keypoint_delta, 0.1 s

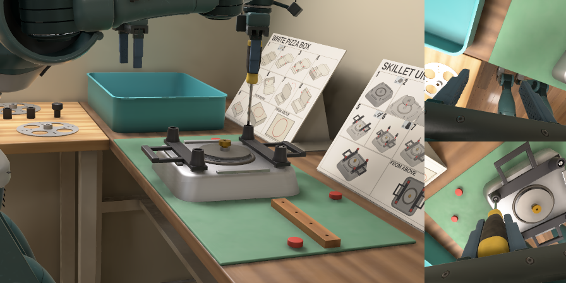R 104 203 1465, 0 100 0, 3 0 -100, 29. L -193 230 1637, 2 100 0, 49 -1 -87, 80. Base. Camera 1241, 1 25 97, 100 -6 0

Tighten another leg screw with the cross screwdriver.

R500504500497500471502500530 L500500500 B500500500
